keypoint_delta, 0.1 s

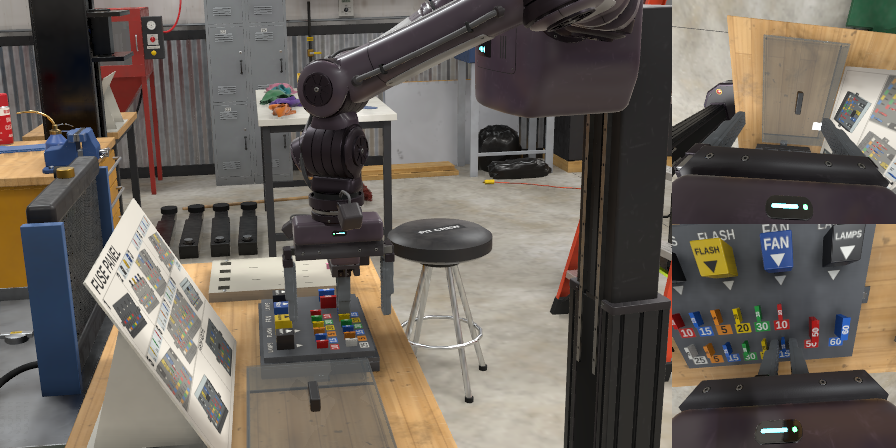R -3 535 1417, 0 100 0, -10 0 100, 14. L -7 402 1061, 0 100 0, -99 0 -10, 110. Base. Camera 565, -1 26 96, 100 3 0

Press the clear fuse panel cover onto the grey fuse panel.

R499491500 L498503500539500505460500496 B500500500
